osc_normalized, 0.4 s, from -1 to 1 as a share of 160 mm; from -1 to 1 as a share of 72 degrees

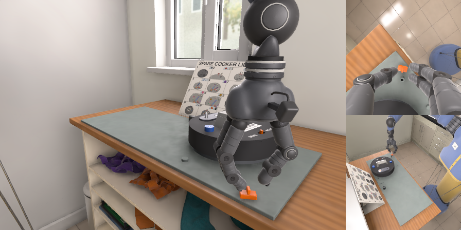R 648 -454 63, -1 1 -100, -91 42 1, 27, tips 0 -26 177, 15 24 178, -15 24 178. Base. Camera 362 -701 278, 43 86 -27, 89 -45 -1

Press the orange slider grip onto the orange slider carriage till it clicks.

[0.005, 0.002, -0.124, 0.000, 0.000, 0.000, 0.73, 0.000, 0.015, -0.001, 0.000, -0.003, -0.001, 0.000, -0.011, -0.001, 0.000, 0.000, 0.000]
